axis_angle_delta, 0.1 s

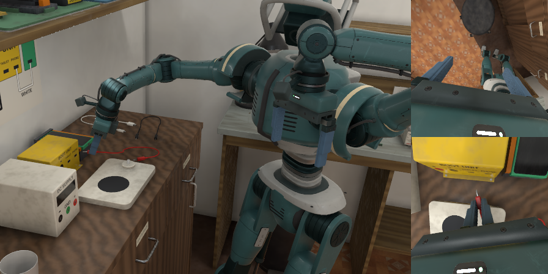R 492 -386 85, 29 -17 -94, -49 -87 0, 10. L 312 276 350, 0 0 -100, 0 -100 0, 110. Base. Camera 887 788 713, -52 -74 -43, -83 55 6

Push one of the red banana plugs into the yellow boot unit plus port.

right position: 4.3 2.3 1.0; rotation: 0.00 -0.05 -1.00 9.3; gripper: 0.0
left position: 0.0 0.0 0.0; rotation: -0.94 0.35 -0.04 0.1
base: 0.0 0.0 0.0
